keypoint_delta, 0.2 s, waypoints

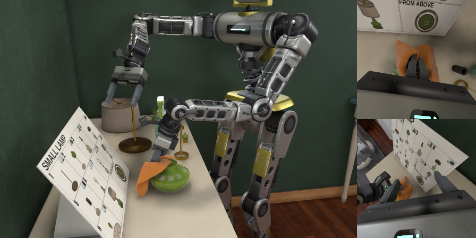R -198 282 960, -27 73 -62, -92 0 40, 88. L -95 478 890, -41 91 3, 8 0 100, 5. Base. Camera 570, -1 34 94, 100 2 0

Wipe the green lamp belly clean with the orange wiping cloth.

R500500500 L505498482497499491499499500 B500500500
